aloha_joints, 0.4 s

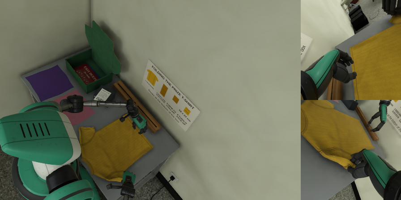R joints 14 65 -46 122 55 -41 -9, 345 -162 24, 0 -1 -100, 58 82 -1, 0, tips 15 45 122, 20 58 125, 4 55 124, -13 53 122, -27 55 109. L joints 47 26 -44 72 68 -65 -41, 562 94 74, 0 1 -100, -42 91 1, 30, tips 15 -24 124, 21 -69 125, 4 -69 126, -13 -69 122, -27 -71 110. Torso joints 323. Base. Camera 37 -428 1534, 41 39 -82, 85 -48 19
[0.828, 0.448, -0.774, 1.259, 1.195, -1.142, -0.721, 0.31, 0.015, -0.024, 0.124, 0.021, -0.069, 0.125, 0.004, -0.069, 0.126, -0.013, -0.069, 0.122, -0.027, -0.071, 0.110, 0.238, 1.134, -0.800, 2.125, 0.968, -0.721, -0.151, 0.00, 0.015, 0.045, 0.122, 0.020, 0.058, 0.125, 0.004, 0.055, 0.124, -0.013, 0.053, 0.122, -0.027, 0.055, 0.109, 0.323, 0.000, 0.000, 0.000]

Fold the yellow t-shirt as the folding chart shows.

[0.829, 0.446, -0.775, 1.260, 1.194, -1.142, -0.719, 0.31, 0.015, -0.024, 0.124, 0.021, -0.069, 0.125, 0.004, -0.068, 0.126, -0.013, -0.069, 0.122, -0.028, -0.071, 0.110, 0.248, 1.120, -0.804, 2.120, 0.972, -0.731, -0.162, 0.00, 0.019, 0.070, 0.108, 0.020, 0.041, 0.118, 0.004, 0.049, 0.121, -0.013, 0.052, 0.122, -0.027, 0.055, 0.109, 0.323, 0.002, 0.000, -0.016]
